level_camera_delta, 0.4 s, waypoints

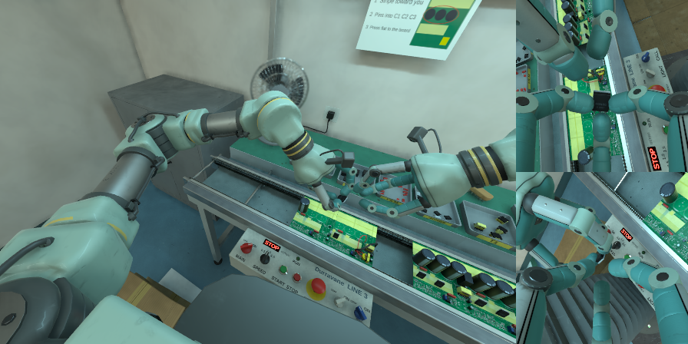R 228 301 263, -65 71 27, 66 71 -26, 17, tips 0 -17 146, 14 8 146, -14 8 146. L 194 343 281, 66 71 -26, -32 -5 -95, 15, tips 0 16 133, 15 -9 133, -11 -6 132. Base. Head 22 42. Camera 670, 2 68 73, 100 -3 0

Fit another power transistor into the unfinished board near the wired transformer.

R507515504500500500501t500500500i500500500m500500500 L508515504500500500485t500496497i493506494m503500498 B500500500 E500500
